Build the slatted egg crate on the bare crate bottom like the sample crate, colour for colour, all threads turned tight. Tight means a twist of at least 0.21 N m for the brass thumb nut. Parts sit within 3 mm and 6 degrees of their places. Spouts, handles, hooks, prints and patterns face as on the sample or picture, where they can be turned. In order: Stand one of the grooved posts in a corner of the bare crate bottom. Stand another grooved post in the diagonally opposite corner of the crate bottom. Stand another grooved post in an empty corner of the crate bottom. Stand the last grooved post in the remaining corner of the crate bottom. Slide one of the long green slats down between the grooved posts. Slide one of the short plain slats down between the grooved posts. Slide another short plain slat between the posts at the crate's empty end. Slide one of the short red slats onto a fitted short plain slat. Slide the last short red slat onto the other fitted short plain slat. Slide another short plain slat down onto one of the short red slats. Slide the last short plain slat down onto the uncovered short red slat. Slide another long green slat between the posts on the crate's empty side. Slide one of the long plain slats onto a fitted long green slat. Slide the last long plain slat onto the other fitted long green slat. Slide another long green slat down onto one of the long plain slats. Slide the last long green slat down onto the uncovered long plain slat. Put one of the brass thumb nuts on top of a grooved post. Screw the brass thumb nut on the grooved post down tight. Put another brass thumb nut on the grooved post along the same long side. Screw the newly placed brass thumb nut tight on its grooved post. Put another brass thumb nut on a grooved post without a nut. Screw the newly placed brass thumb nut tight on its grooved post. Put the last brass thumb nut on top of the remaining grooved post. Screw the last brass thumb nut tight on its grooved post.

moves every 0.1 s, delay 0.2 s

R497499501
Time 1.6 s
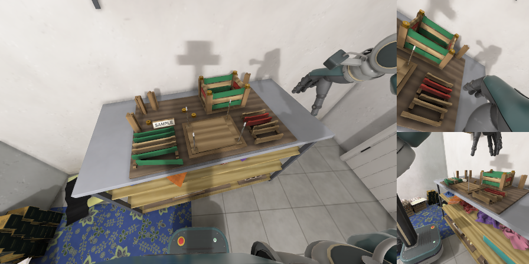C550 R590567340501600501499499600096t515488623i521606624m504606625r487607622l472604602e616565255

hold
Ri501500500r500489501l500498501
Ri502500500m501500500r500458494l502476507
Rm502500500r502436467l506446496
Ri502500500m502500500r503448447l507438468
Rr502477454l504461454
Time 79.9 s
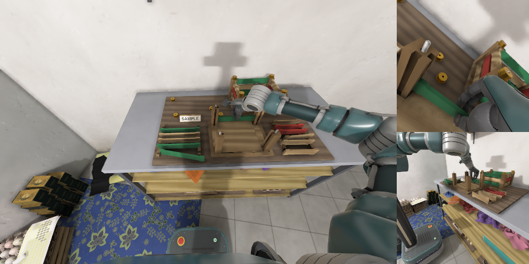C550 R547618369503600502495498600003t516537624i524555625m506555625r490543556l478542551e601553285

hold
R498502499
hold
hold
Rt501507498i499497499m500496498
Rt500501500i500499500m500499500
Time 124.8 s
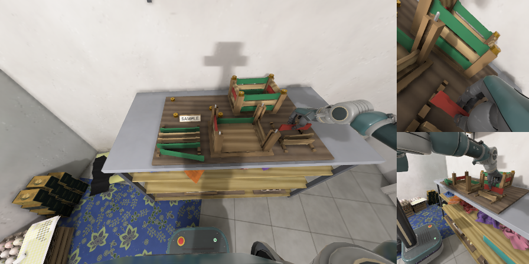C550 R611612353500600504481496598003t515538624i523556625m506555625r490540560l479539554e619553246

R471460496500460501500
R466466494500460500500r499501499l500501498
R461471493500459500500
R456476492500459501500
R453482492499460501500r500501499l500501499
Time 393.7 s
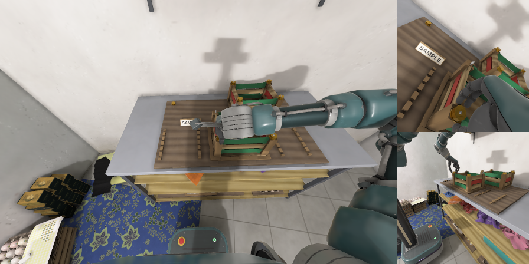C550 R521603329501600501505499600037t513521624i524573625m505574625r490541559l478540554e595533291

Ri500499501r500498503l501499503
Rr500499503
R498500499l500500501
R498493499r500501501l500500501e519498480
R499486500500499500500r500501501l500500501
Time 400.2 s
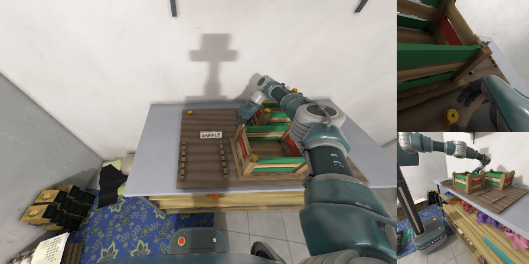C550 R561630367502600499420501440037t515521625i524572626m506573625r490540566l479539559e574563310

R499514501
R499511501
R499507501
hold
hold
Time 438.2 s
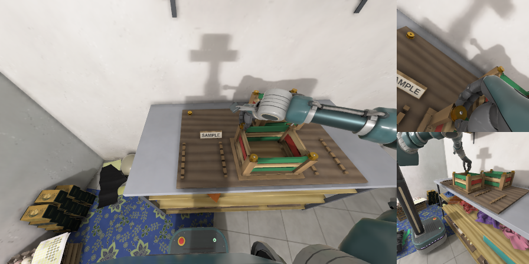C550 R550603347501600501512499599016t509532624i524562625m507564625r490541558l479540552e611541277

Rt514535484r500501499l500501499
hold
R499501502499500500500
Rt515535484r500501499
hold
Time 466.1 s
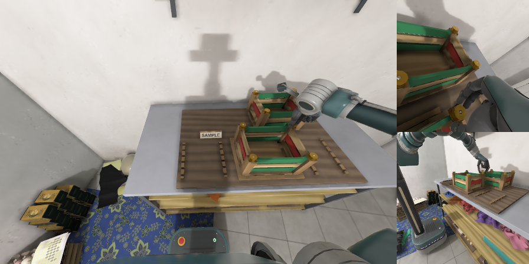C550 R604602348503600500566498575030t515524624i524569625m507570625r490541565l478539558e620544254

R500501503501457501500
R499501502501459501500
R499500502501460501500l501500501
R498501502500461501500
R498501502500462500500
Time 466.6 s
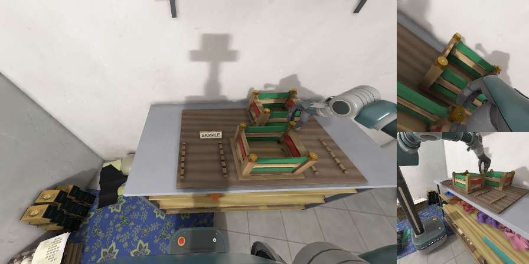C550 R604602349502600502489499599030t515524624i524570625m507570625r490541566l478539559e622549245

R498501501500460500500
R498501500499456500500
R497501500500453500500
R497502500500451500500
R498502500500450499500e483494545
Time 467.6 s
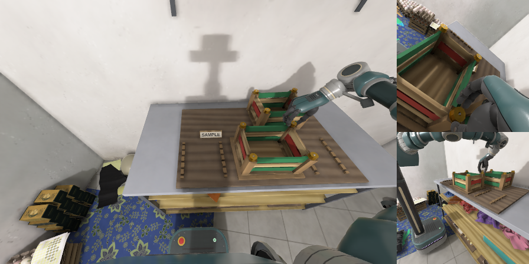C550 R604602348500600499402500479031t515524624i524570625m507570625r490541566l479539560e607543283

R499502500500470499500
R499502500500477498500
R499503500499485498500
R499502500499493499500
hold
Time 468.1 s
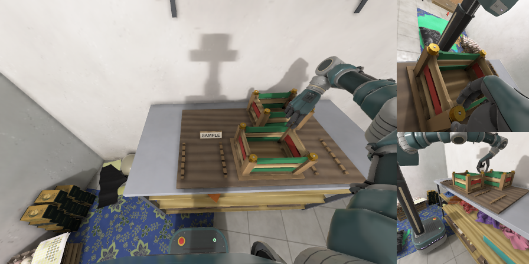C550 R605603348501600499429500429031t515524624i524570625m507570625r490541566l479539560e599543293

R499501500
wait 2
Rt500502500i499499500m500498500
Rt500505500i499494500m500495500
R499501500i500491500
R499501500500501500500t500505500i500497500m500495500
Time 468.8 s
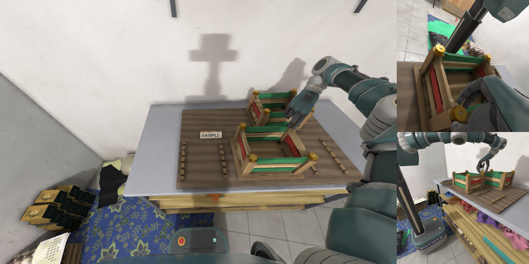C550 R605603348501600498432500427029t515525624i524569625m507569625r490541566l479539560e598544294

R499501500500507500500t500499500i500501500m500495500
R498501500500514500500t500504499i499498500m500499500
R498501500500521500500t501512497i499493499m499496498r500500498l500500498
R499501500500528500500t501514496r500500497e518501480
R498501500500536500500t503515496i499493498m499495498l501500497
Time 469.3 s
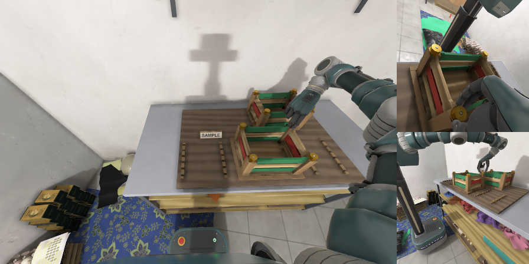C550 R605603348501600498422500437022t515527624i523564625m507564625r490541566l479539560e601544290

R498501500500542500500t504517495i499493497m500494497r500500497
R498501500500547501500t504518494i499491497m500493497r500500497l501500498e529500454
R498501500501550500500t505521493i499490497m500492497l500500498
R497500500501552500500t505521493r500500497l500500498
R497500500501552501500l500500498
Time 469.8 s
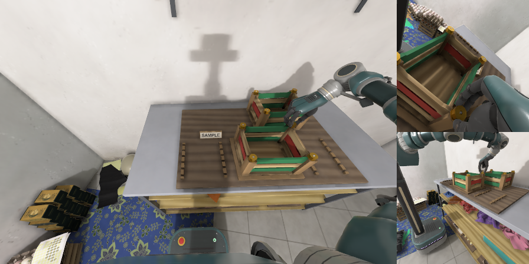C550 R605603348501600498400501506018t513530624i524563625m506563624r490540561l479539556e614543270

R497500501501550501500m500491496r500500497l500501498
R497500501501547500500
R497499501500544500500i498489496r499501498l500501498
R498499501500541500500
R498499502500540500500
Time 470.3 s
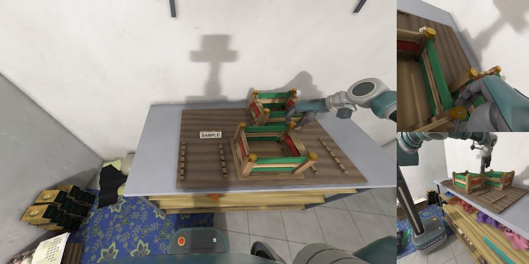C550 R604603348501600500444500583018t514530624i524563625m506563625r491540558l479540553e621548249

R498499501501539499500t506521493r500501499l500501499
R498500501500539499500
R498500501500541500500
R498500501500544500500r500501499e498495508
R498501501499547499500
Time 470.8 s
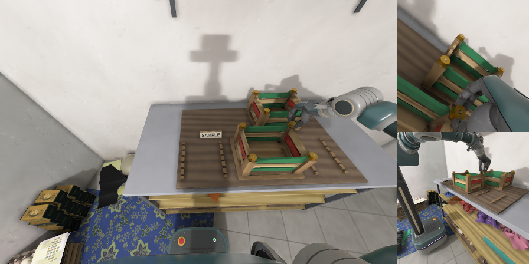C550 R605603348501600501514499599018t515530624i524563625m506563625r490542556l478542551e622549246

R497501502499549499500e493486527
R497501502499551500500
R497501502499552500500
R497501502499553500500e483489539
R497501502499553500500
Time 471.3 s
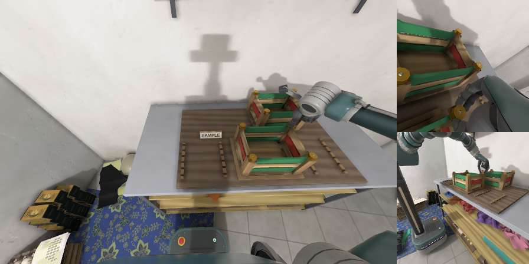C550 R605603348502600501586498551018t516530624i524563625m506563624r490542556l478542551e616541266

R498501502499552500500
R499501502499550500500e483499527
R499501502499547500500
R499501502499541500500t503521493i497488496m500492497r500501500
R500501502500534500500e492503511
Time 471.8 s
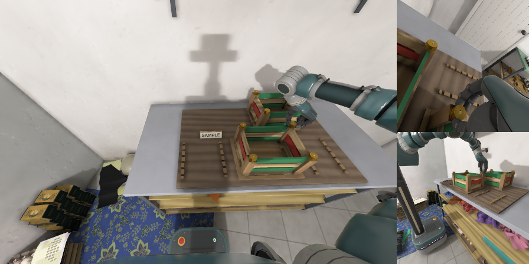C550 R605602348502600500592498460018t516530624i524563625m506563624r490542556l478542551e605539286

R500501501500526500500
R500501501500518500500e498497502
R499501501500510501500
hold
Rt504517495i498490497m500494498
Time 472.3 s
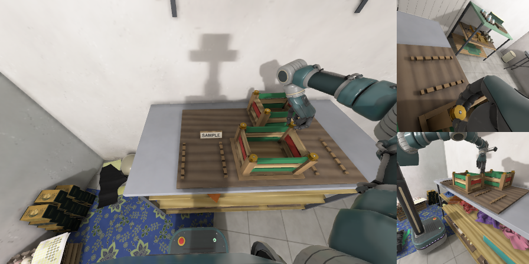C550 R605603348502600499561498421018t515530624i523563625m506563624r490543556l478542551e600539291

Rt504514496i499491498m500496499
Rt502511497i499493498m500497499
Rt500504499i500498499m500499499
R500501501500498500500t499500500i500501500m500501500
R499500501500491500500t500499500m500502500
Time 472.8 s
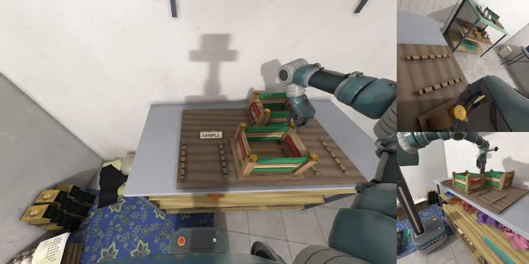C550 R605603348501600499560499420019t515529624i524563625m506563624r490543556l478542551e600539291

R498500501500483500500t500499500i500502500m500503500
R498500501500473499500t500498500i500503500m500503500e514493482
R498501501499465499500t500497500i500504500m500503500
R497501501499457500500i500502500
R498501501500452500500i500502500m500502501r500500503l500500502
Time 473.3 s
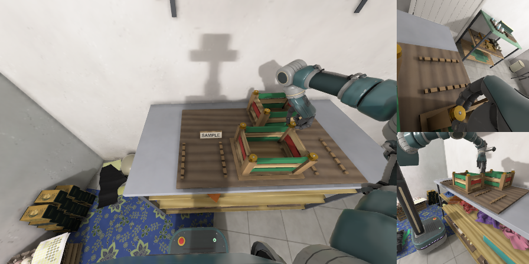C550 R605602348502600499582498443025t515527624i524567625m506566624r490543556l478542551e603536286

R499501501500450500500r500500504l500499503e529502454
R499501501500450500500m500502501r500499504l501498506
R498501501500450500500m500501500r500498506
R500501501501450499500r500499504l500500503
R501500502501450499500l500500502
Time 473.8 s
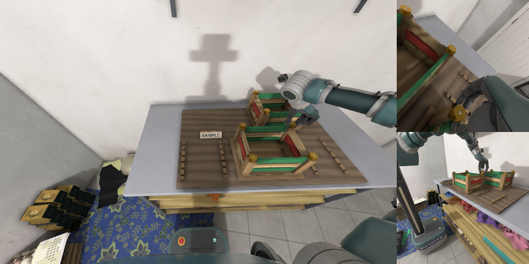C550 R604602348502600499596498528030t515524624i524569625m506569625r490542560l479540555e615538268

R501500502501450500500r500500502l500500502
R500500502501452500500l501499502
R500500502501454500500
R500501503501457500500r500499501
R499500503501460501500
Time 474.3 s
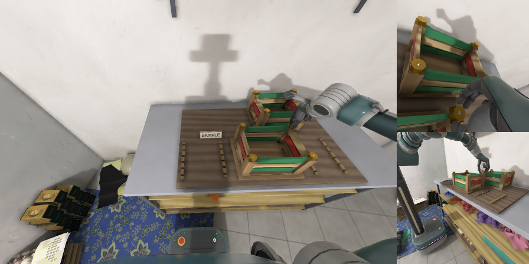C550 R604602348503600501535498593030t515524624i524569625m506569625r490541565l479539559e622547248

R498501502500462501500
R498501502500462501500
R498501502500462500500
R498501501500460500500
R498501500500457500500
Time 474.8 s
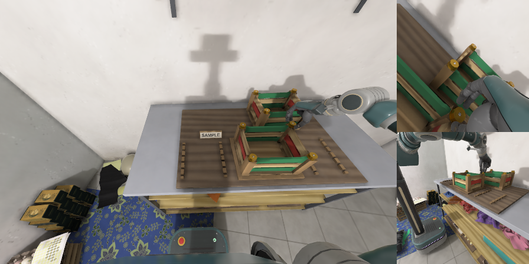C550 R604602349500600501463499593030t515524624i524569625m506569625r490540566l479539559e622548248

R498502500500453500500
R497502500499451499500
R497502500499450499500
R498501500499449500500e478497549
R499502500499450500500
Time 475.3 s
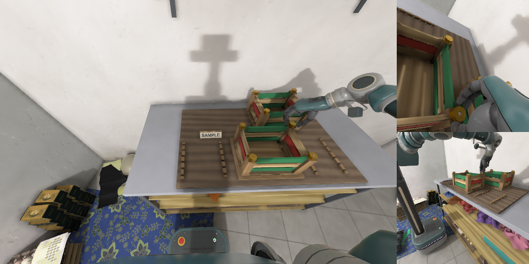C550 R604603348500600500406500535030t515524624i524569625m506569625r490540566l479539559e616545267

R499501501500452499500
R499502500500456499500e474501538
R499502500499462498500
R499502500499469498500
R499503500499477499500e487500513
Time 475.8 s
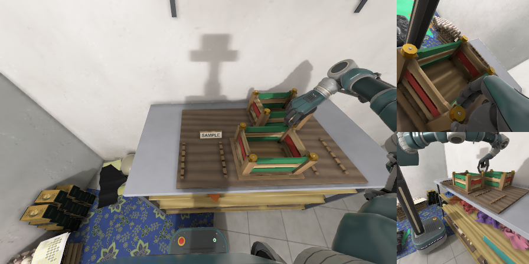C550 R605603348500600499413499451030t515524624i524569625m506569625r490540566l479539559e602544289

R499502500500484499500
R499500500500492499500
hold
hold
R498502501t500502500i500498500m500499500
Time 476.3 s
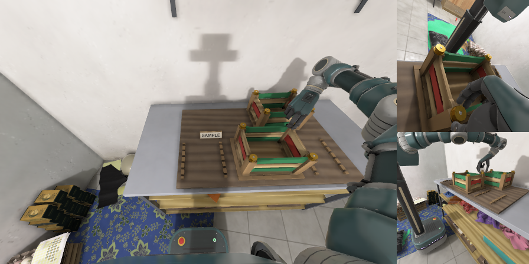C550 R605603348501600499432500427030t515524624i524569625m506569625r490540566l479539559e598543293

Rt500505500i500495500m500495500
R498502500t500505500
R499502500500501500500t500505500i500495500m500495500
R499501500500507500500t500500499i500495500m500495500
R498501500500514500500t501508498i499496499m500497499l500500499
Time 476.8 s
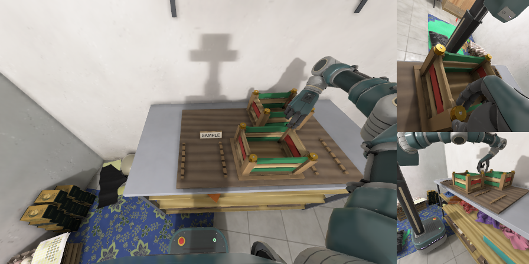C550 R605603348501600499432500427022t515528625i524565626m506565625r490540566l479539559e598543294

R499501500500521500500t502517495i499493497m499494497r500500497l500500497
R499501500500528500500t503524492i498491496m499492495
R498501500500536500500i498490497e524500471
R498500500500542500500i498489497m500490496r500500497l501501498
R497500500500547500500t505521493l501501498
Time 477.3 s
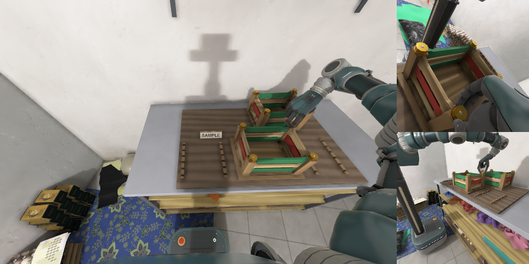C550 R605603348501600499407501463018t513530624i524563625m506563624r490540563l479539557e606543285

R497500500500550501500r500500497l501501498e529503448
R497500500501552501500r500500497l500500498
R497500500501552500500
R497500501501550500500t506522493r499501497l500500498
R497500501501547500500
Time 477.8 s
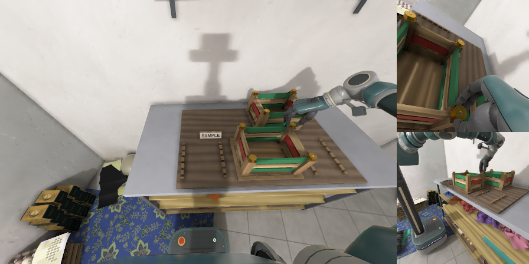C550 R604604348501600499414501552018t513530624i524563625m506563625r491540559l479540554e619545260

R498500501500544500500
R498500501500541500500r500501499l500501499
R498500502500540500500
R498500502501539500500
R498500502500539499500r500501499l500501499
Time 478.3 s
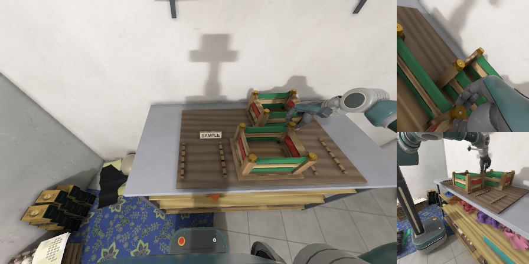C550 R605604348501600500478500598018t514530624i524563625m506563625r490542557l478541552e622549246

R498500501500541499500
R498500501500544499500
R498501501499547500500
R498501501499549500500
R497501502499551499500e489481534
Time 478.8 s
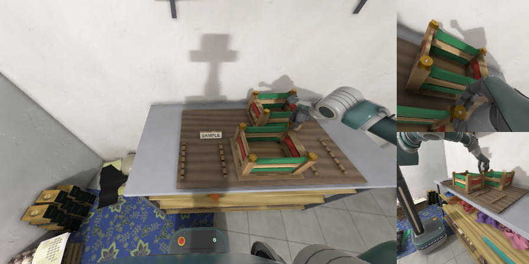C550 R605604348501600501554499584018t515530624i524564625m506563625r490542556l478542551e621548252

R497501502499553499500
R498501502499553500500
R498501502499553500500e482493536
R498501502499552500500
R499501502499550500500
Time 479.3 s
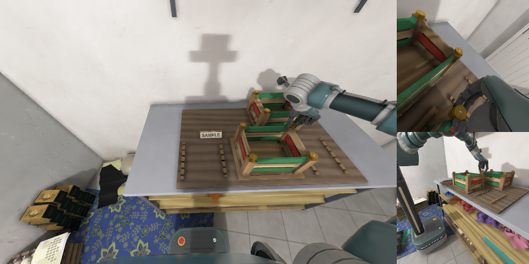C550 R604603348502600500600498504018t515530624i524564625m506563625r490542556l478542551e612539275

R499501502499547500500e485502522
R499501501499541500500
R499501501500534500500
R500501501500526500500
R500501501500518500500e498498502
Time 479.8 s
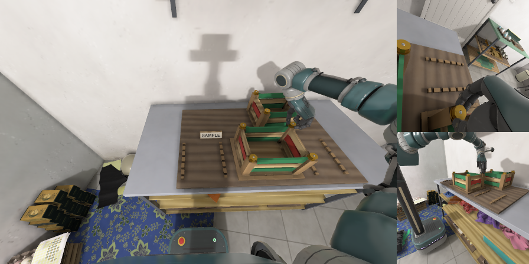C550 R605603348502600499573498431018t515530624i524564625m506563625r490542556l478542551e602540289

R499501501500509500500
R499501501500503500500
hold
hold
Rt503515495i499491497m500493497
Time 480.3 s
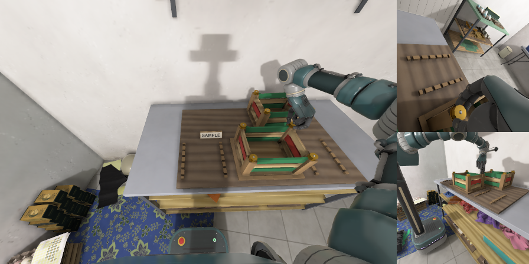C550 R605603348502600499560498420020t515529624i524564625m506563625r490542556l478542551e600539291

Rt501504499i500498499m500498499
Rt500499500i500501500m500501500
Rt500499500i499502500m500502500
Rt500499500i499502500m500503500
Rt500498500i500503500m500503500
R499502501t500496500i500504500m500504500r500499502l500499501
Rt501496500m500504500r500499504l501498503
Rt501498500l501498506
Rr500499507l500499504
R498501502500498500500r500499505
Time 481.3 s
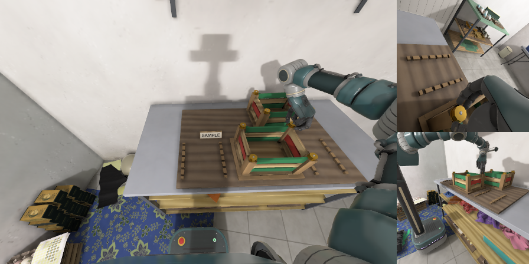C550 R605603348501600499560499420030t515524624i524569625m506569625r490541559l479540554e600539291

R498500502500492500500r500499505l500500502
R498500501500484500500
R498500500499475500500
R498500501499467499500l500500502
R498501501500460499500e522496470
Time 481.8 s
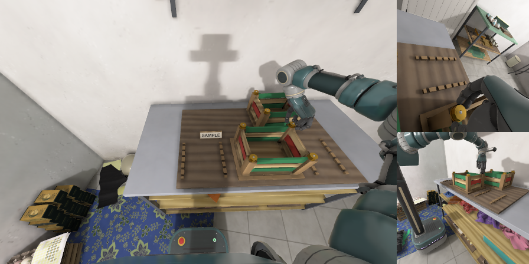C550 R604603348501600499577498436030t515524624i524569625m506570625r490540566l478540558e602538289

R498501501500454500500
R499501500500452500500l501499501
R499501501500452500500e527506454
R499501501500452500500
R499501501500452499500
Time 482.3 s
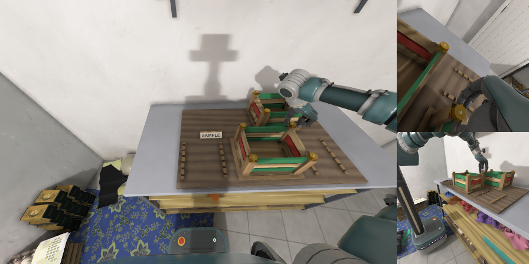C550 R604603348502600499599498514030t515524624i524569625m506570625r490540566l479539560e612538274

R500501501500452499500
R500500502500452500500
R501500502501452501500
R500501502501452501500
R500502502500455500500
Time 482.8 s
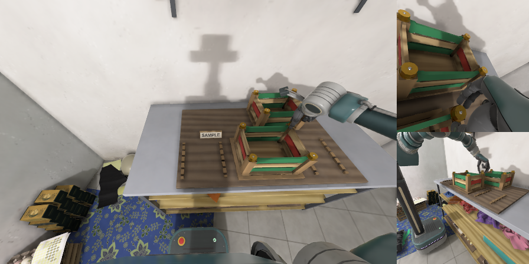C550 R604602348502600500551499586030t515524624i524569625m506570625r490540566l479539560e621546252

R500501502500460500500
R499502501499465501500
R499502501499470501500
R499502501500476500500
R498502500499483500500
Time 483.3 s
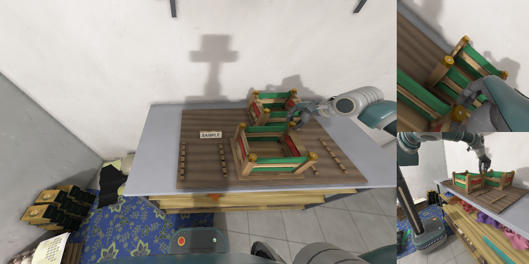C550 R604603348501600500482501598030t515524624i524569625m506570625r490540566l479539560e622548246

R498502500499491500500
hold
R498501501500499500500
hold
hold
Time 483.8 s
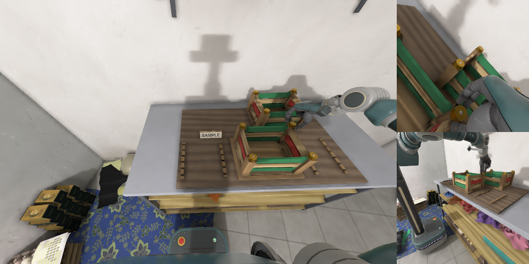C550 R604603348501600499466501594030t515524624i524569625m506570625r490540566l479539560e622548247

Rt500503500i500497500m500498500
Rt500508500i500492500m500492500
Rt500512500i500488500m500489500
Rt500503500i500498500m500499500
Rt501513496i499495498m500496498r500500498l500501498
R499502501t503527489i498490495m499490494r500500497l500500497
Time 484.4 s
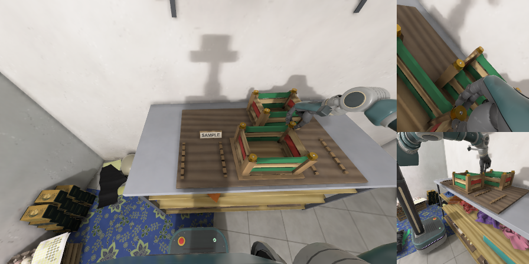C550 R604603348501600499466501594020t515528625i524563626m506564626r490540566l479539560e622548247

Rt504535484i497484494m499485493
Rt503532485r500500497l501500497
R498501502500501500500t503534485i497482494m500483493r500500497
R499500503500507500500t503533485l501501498
R499500503500514500500r500500497l500500498
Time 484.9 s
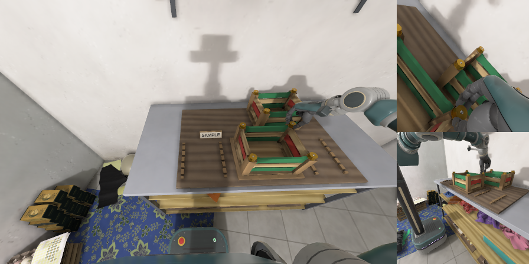C550 R604604348501600499466501594017t516531624i523563625m506564625r490540562l479539556e622548247

R499500502500521499500t503534484m499483492l500500498
R499500502500528499500
R499500502500535500500i498484493r500501498l500501498
R499500502501540500500
R499500502500543499500
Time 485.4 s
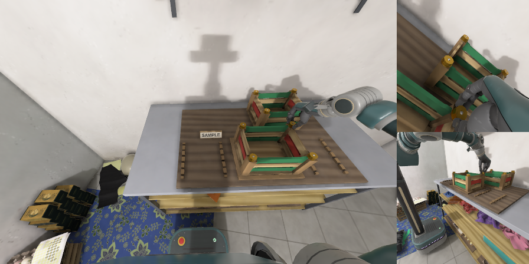C550 R604603348501600500508500600017t515531624i524562625m506564625r491540559l479540553e622549246

R499501502499544499500t505534484i497485494r499501499l500501499
R499501502499541500500
R499501501500535500500e495493517
R500501501500527500500t508534484r500501499l500501499
R500501500499519500500
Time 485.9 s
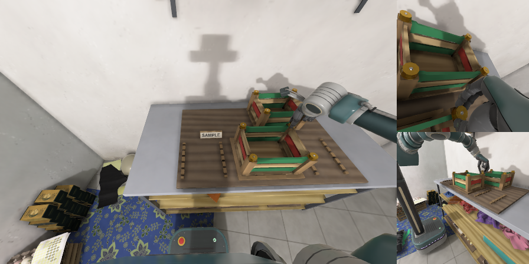C550 R604603348502600500573499568017t512531624i524561625m507565625r490541557l478541551e619545258

R499501500499511500500
R499501501
Rt511534485m498481491r500501500
hold
R499501500499501501500
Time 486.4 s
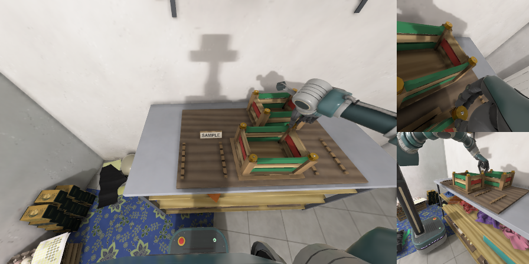C550 R604603348502600500585498553016t511531624i524561625m507565625r490542556l478542551e618544263

R500501500499506501500
R500501500500513500500
R500501500500521500500t511534484
R500501500500527500500e494494513
R499501500499528500500
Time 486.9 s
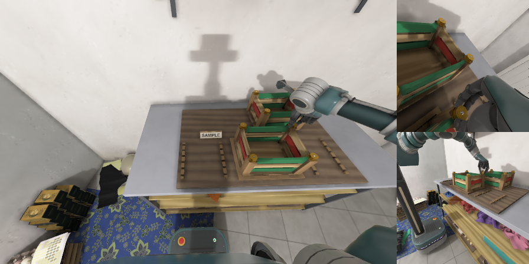C550 R605603348502600500593499538016t513531624i524561625m505565625r490543556l478542551e616543267

R499501500499526500500
R500501500499522500500
R500501499499517500500
R500501499499511501500t514534484m500479490
hold
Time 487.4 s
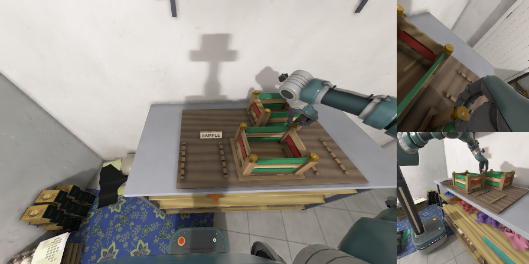C550 R605603348502600500600498497016t510532623i525560624m506566625r490543556l478542551e611541276

hold
Rt515534484
Rt513528489i497489496m497482492
Rt505511497i498496499m499493498
Rt500499500i500501500m500501500
Rt500499500
Rt501499500i500502500m501502500
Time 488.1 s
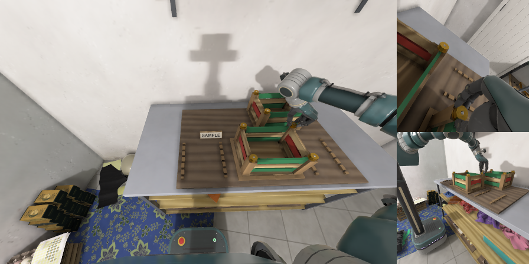C550 R605603348502600499600498493018t510530624i526561625m507566626r490543556l478542551e611541277

R498502500500500500500t501499500i500501500m501503500
Rt501496500i500504500m500505500r500500501l500500501
Rt502491500i500510500m499508500r500499502l500498504
Rt503492500i498510500m498504500r500498506l500499503
Rt503496500i498506500m499501500r500499504l500499504
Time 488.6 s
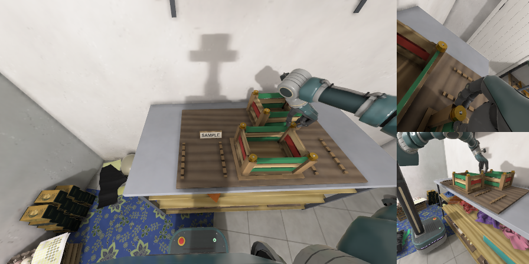C550 R605603348502600499600498493030t512525624i526567625m508572626r490542557l478542552e610541277

Rm499499500
Rr500500502l501498504
hold
Rr500500502l501499503
R499500501r500500502
